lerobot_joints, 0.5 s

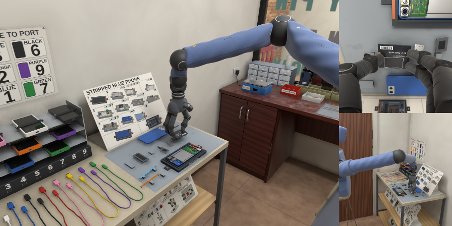R joints 111 26 -117 90 -72 18 60, 850 -141 55, 1 -1 -100, -5 100 -1, 46, tips 0 -36 177, 15 33 178, -15 34 178. Torso joints 570. Base. Camera 84 557 636, 69 -58 -42, -65 -76 -1
{"j1.pos": 111.0, "j2.pos": 25.5, "j3.pos": -117.5, "j4.pos": 90.1, "j5.pos": -72.1, "j6.pos": 18.0, "j7.pos": 60.3, "grip.pos": 31, "thumb_x.pos": 0.0, "thumb_y.pos": -35.5, "thumb_z.pos": 176.5, "index_x.pos": 15.2, "index_y.pos": 33.4, "index_z.pos": 178.3, "middle_x.pos": -15.2, "middle_y.pos": 33.5, "middle_z.pos": 178.2, "t1.pos": 570.1, "forward.pos": 0.0, "left.pos": 0.0, "turn_left.pos": 0.0}

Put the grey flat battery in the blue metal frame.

{"j1.pos": 111.2, "j2.pos": 24.9, "j3.pos": -113.4, "j4.pos": 104.2, "j5.pos": -71.9, "j6.pos": 14.9, "j7.pos": 72.3, "grip.pos": 21, "thumb_x.pos": 0.0, "thumb_y.pos": -27.2, "thumb_z.pos": 174.7, "index_x.pos": 15.2, "index_y.pos": 27.0, "index_z.pos": 177.0, "middle_x.pos": -15.2, "middle_y.pos": 27.2, "middle_z.pos": 177.0, "t1.pos": 570.0, "forward.pos": -0.1, "left.pos": -0.1, "turn_left.pos": 0.0}
